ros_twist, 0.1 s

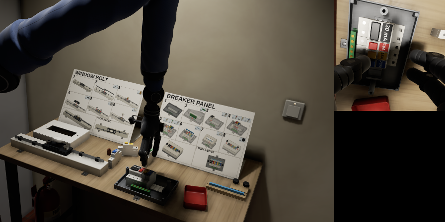R 191 -718 126, 2 0 -100, 92 -39 2, 55, tips 0 -39 176, 15 39 178, -15 38 178. Base. Camera -967 -581 829, 90 -15 -40, -12 -99 9

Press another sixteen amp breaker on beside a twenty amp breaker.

twist: {linear: {x: 0.207, y: 0.057, z: -0.014}, angular: {x: 0.03, y: 0.01, z: 1.58}}
gripper: {position: 0.055}
thumb: {thumb_x: 0.000, thumb_y: 0.000, thumb_z: 0.000}
index: {index_x: 0.000, index_y: 0.000, index_z: 0.000}
middle: {middle_x: 0.000, middle_y: 0.000, middle_z: 0.000}
cmd_vel: {linear: {x: 0.000, y: 0.000}, angular: {z: 0.00}}
